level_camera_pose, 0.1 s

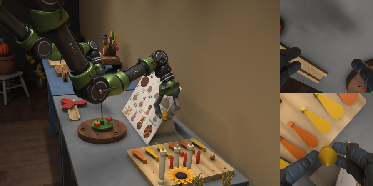R 126 518 1256, -10 98 -20, -94 -3 34, 18, tips 0 -18 145, 12 17 146, -12 18 146. L -221 556 1673, -6 99 -12, 79 -3 -61, 75, tips 0 47 145, 12 -46 147, -12 -45 147. Base. Camera 685, 1 32 95, 100 -3 0
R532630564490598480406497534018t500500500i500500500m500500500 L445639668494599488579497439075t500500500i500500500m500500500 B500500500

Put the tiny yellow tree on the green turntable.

R521628576490597480407498537004t500506498i500495499m500496499 L445639668494599488579497439076t500501500
